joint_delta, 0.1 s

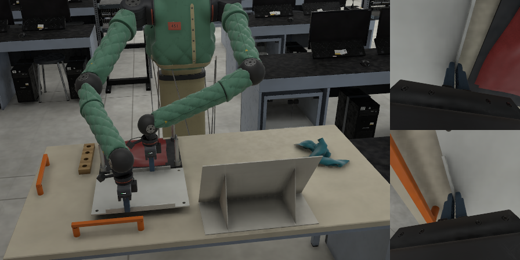R joints 64 26 -72 50 68 -79 111, 1005 -303 46, 0 0 -100, -100 0 0, 5. L joints 73 5 -102 78 75 -74 -12, 740 -205 47, 0 0 -100, -100 -1 0, 5. Torso joints 829. Base. Camera 2310 -169 1029, -88 9 -46, 11 99 -2

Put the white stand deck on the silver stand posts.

R513514497528507484516496 L515506510520508485509495 T502 B500500500
